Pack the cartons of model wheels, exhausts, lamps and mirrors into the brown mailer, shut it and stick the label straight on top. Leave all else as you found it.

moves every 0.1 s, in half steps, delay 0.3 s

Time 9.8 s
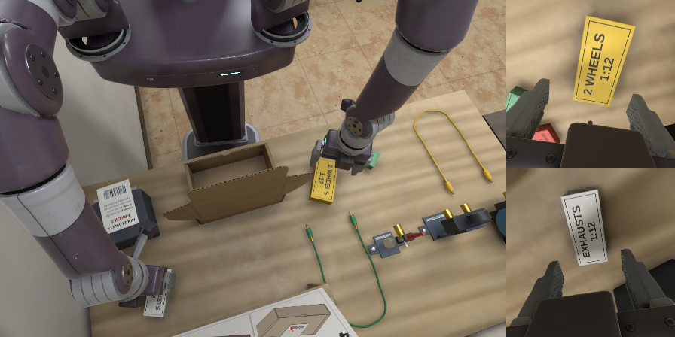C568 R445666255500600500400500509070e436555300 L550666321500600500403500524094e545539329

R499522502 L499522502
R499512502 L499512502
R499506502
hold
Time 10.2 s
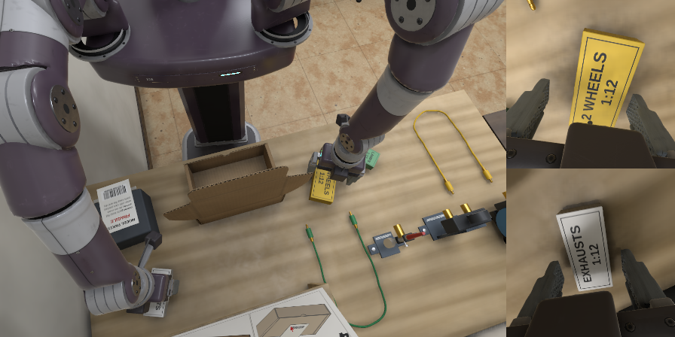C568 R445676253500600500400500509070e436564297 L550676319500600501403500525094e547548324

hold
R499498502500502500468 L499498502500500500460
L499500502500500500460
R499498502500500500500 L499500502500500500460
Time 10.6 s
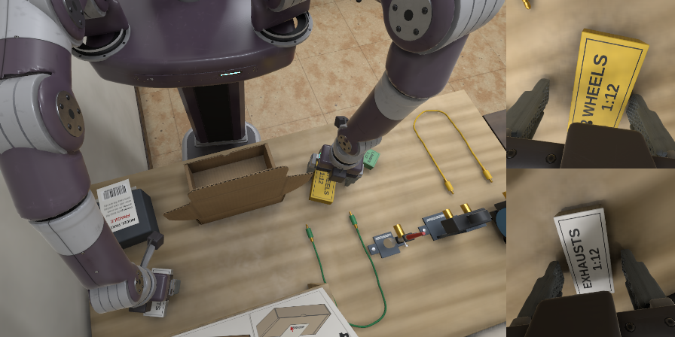C568 R445678253500600500400500509070e436566297 L550677319500600500403500525094e548550323

L499498502500500500487
hold
hold
R499498502500500500490
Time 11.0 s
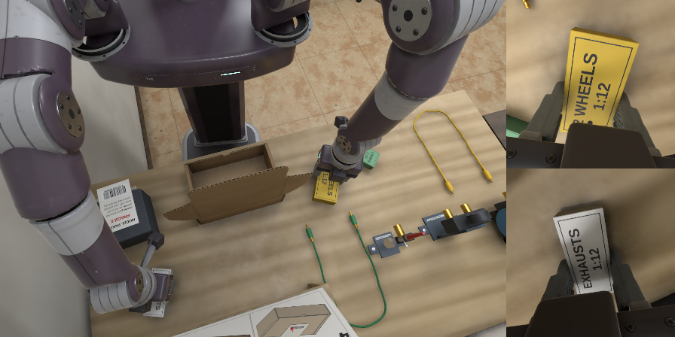C568 R445678253500600500401500510044e436566297 L550677319500600500403500525057e548550323

L499498502498500499490
hold
L499498502500500500500
hold
hold
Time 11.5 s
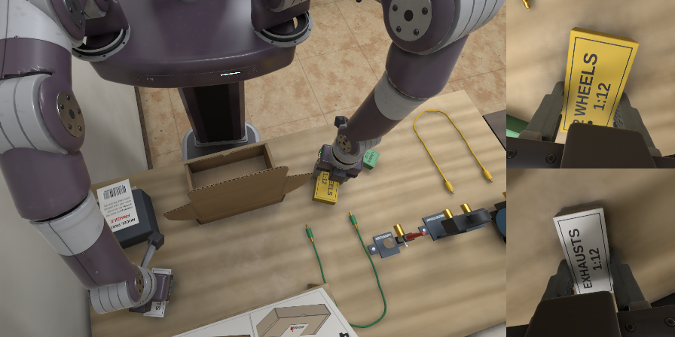C568 R445678253500600500400500510044e436566297 L550677319500600500403500525057e548550323

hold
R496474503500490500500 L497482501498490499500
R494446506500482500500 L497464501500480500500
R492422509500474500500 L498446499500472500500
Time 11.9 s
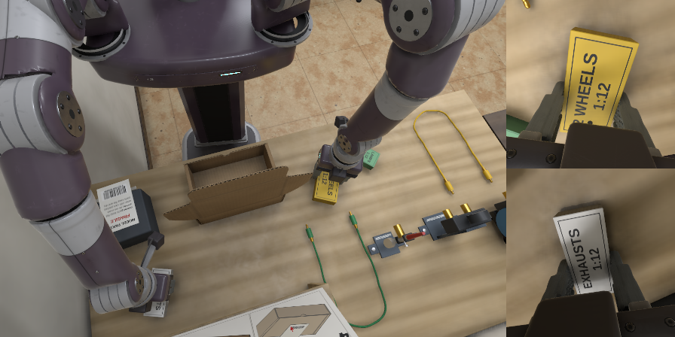C568 R445678253500600500400500510044e436566297 L550677319500600500403500525057e548550323

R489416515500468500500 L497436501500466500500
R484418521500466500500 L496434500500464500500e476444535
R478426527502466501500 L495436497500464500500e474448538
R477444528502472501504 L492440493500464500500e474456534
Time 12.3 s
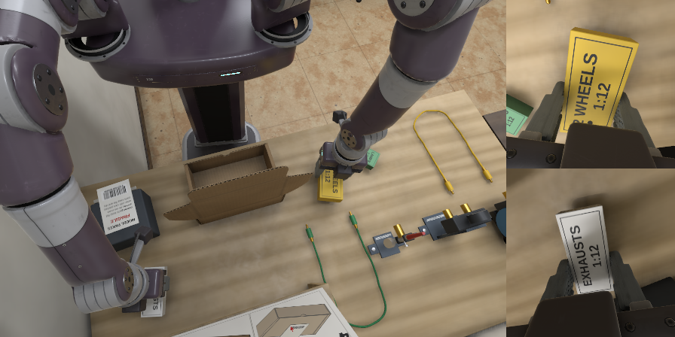C568 R444666254500600499400500495045e435558299 L550670319500600500400500510057e546544325

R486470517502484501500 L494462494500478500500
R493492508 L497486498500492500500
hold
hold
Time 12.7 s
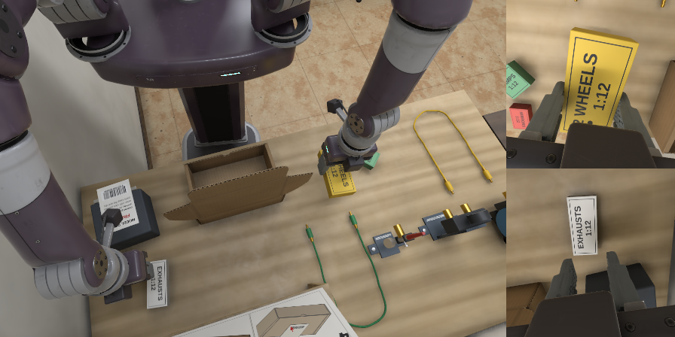C568 R440653258500600499404500474038e433544305 L548657318500600500401500484057e541532333

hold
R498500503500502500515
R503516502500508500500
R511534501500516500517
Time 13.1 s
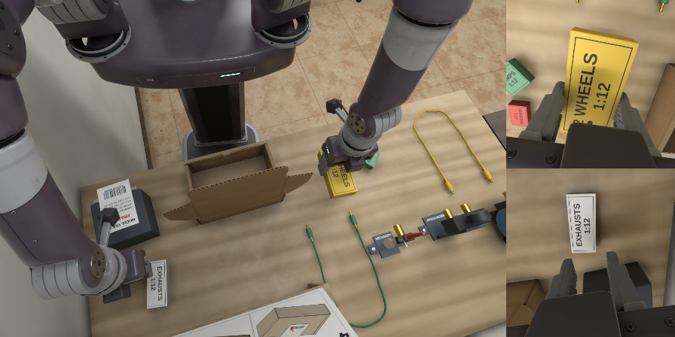C568 R440653258500600500404500473038e432543305 L548657317500600500402500482057e540531334

R513552501500520500500
R514564499498520499500
R509568496498514499500
R504564493
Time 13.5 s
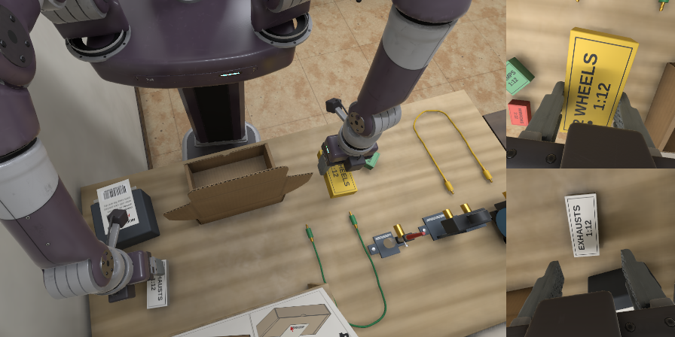C568 R442658259500600500402500480070e433546304 L548657317500600500402500482057e540531334

R500556496
R501544498
R500528500
R499516502
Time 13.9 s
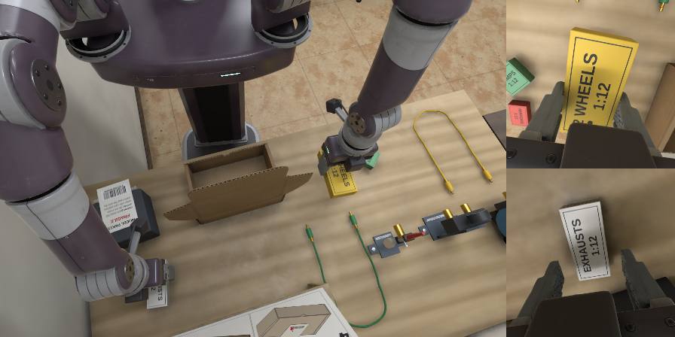C568 R443672257500600500401500489070e435557299 L548657317500600500402500483057e540531334

hold
R499500502
hold
R499498502500500500468
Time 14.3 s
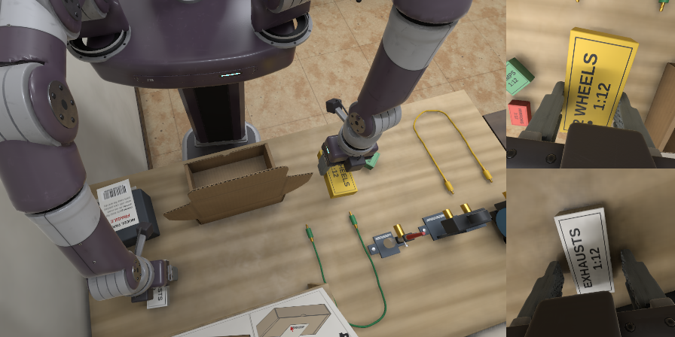C568 R443678257500600500401500488070e436563298 L548657317500600500402500483057e540531334

hold
hold
hold
hold
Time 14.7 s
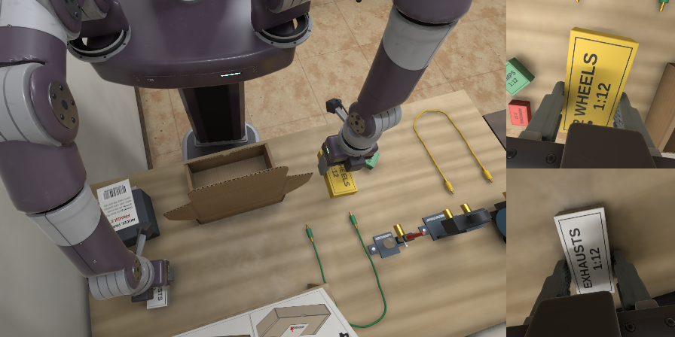C568 R443678257500600500401500488044e436563298 L548657317500600500402500483057e540531334

hold
R499478502500496500490 L499476502500496500500
R496454503500492500500 L497456501500492500500
R494432506500488500500 L495454497500488500500
R492420507500486500500 L491466495500484500500
R488416509500484500500 L491492495500486500500
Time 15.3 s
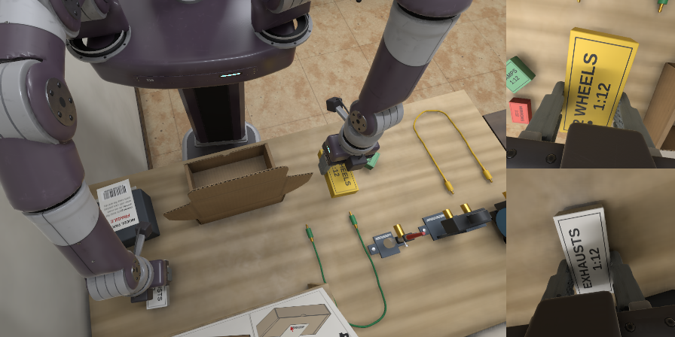C568 R444675257500600500401500487044e436562298 L548654317500600500402500481057e539530335

R485420510500484500500 L494514494500490500500
R484438512503486499500 L497516496
R484458512503490499500
R488478509502494501500
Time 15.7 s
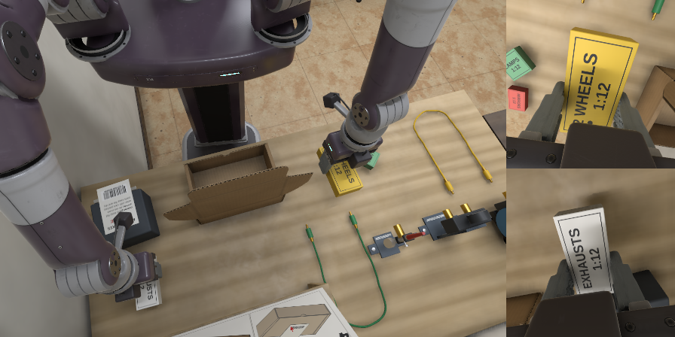C568 R442659258500600499403500476044e434549303 L547650316500600500404500471057e536525338

hold
hold
hold
B497499500
